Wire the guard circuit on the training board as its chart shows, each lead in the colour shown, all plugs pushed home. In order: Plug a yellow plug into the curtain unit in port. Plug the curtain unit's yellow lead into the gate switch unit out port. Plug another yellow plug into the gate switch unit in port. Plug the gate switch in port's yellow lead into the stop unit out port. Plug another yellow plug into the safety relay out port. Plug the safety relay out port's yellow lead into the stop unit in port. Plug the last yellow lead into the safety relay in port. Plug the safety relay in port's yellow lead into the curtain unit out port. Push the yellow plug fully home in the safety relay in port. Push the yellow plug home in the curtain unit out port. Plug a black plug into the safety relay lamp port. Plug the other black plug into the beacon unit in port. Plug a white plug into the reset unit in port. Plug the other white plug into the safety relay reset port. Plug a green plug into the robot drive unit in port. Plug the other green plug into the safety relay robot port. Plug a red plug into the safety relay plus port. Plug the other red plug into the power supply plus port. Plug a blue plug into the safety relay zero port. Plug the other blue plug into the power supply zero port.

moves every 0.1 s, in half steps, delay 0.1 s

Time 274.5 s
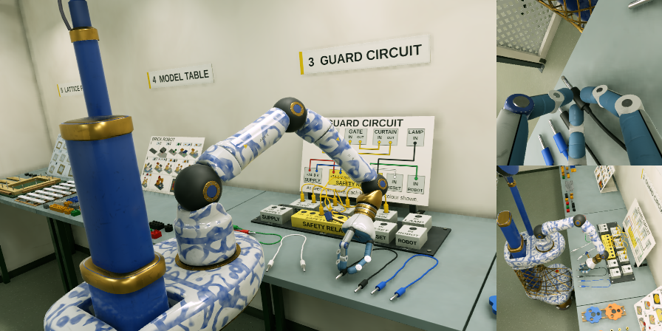C514 R550630498453571448548570553013t500483645i512503646m487503647e522528526

R518444543523510479500
R521444553525510477500
R523446559523510477500
R525448561523510475500e463448488
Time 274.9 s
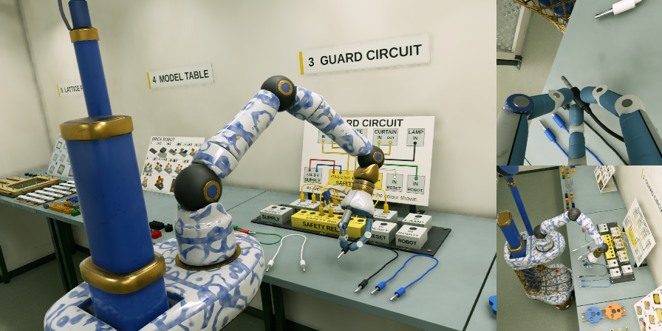C514 R555618510464586465563551559013t500483645i512503646m487503647e515513521

R525450563525510475500
R525452563525510473500
R525454563523510473500
R523458565523510473500
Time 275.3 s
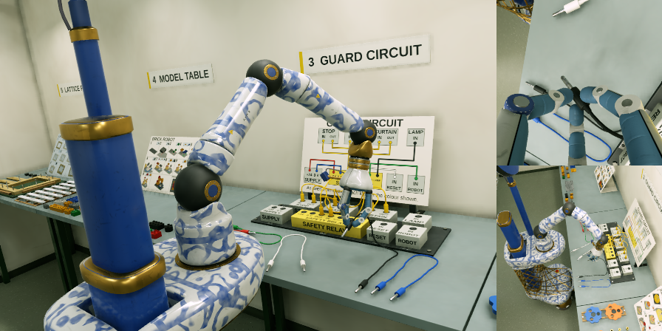C514 R561607524480597483575526561013t500483645i512503646m487503647e507503518

R525462567523508473500
R525472567523504473500
R525484569523502471500
R525494569523500471500
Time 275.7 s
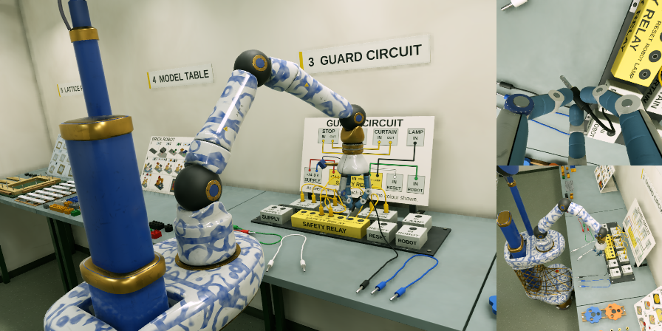C514 R567601540500600500580500560013t500483645i512503646m487503647e500498516

R527500569523500471500
R527504571523498469500
R525506569521498471500
R523512559519498473500
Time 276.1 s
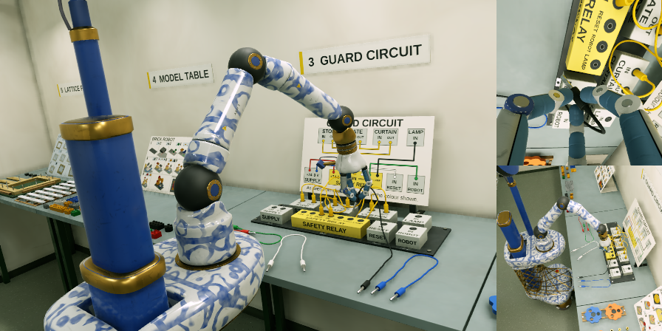C514 R573601555521596516577473559013t500483645i512503646m487503647e498497517

R520524549517498477500
R512536533515498481500
R507544520511498485500
R502530508
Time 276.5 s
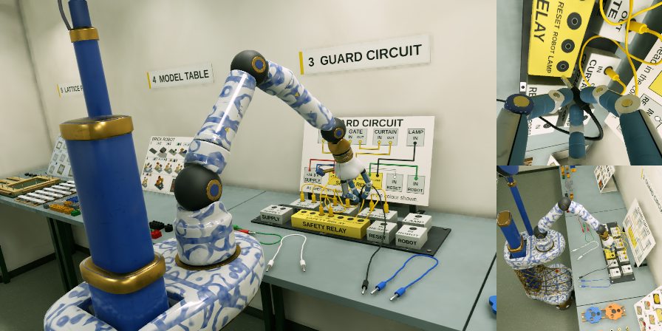C514 R576607564533591526572458556013t500483645i512503646m487503647e499499518

hold
hold
hold
R504514500
